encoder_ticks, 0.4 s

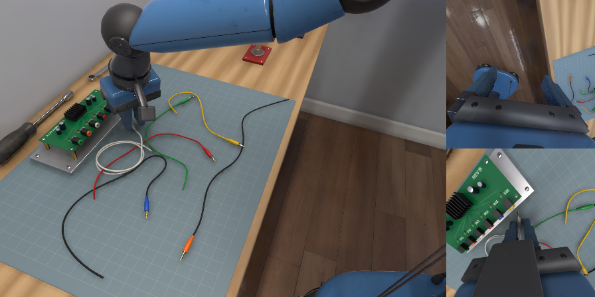R joints 40 41 33 -10 -65 45, 518 -636 24, 3 -24 -97, -99 -13 0, 18. L joints -29 23 95 1 -108 -139, 526 -38 183, 14 -9 -99, 19 -97 12, 94. Torso joints 765. Camera 625 -123 477, -37 -58 -73, -87 50 5
2508,2519,2428,1931,1313,2565,18,1714,2311,3125,2056,820,466,94,765

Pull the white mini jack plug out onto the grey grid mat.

2481,2409,2744,1908,1135,2560,58,1714,2311,3125,2056,820,466,94,765
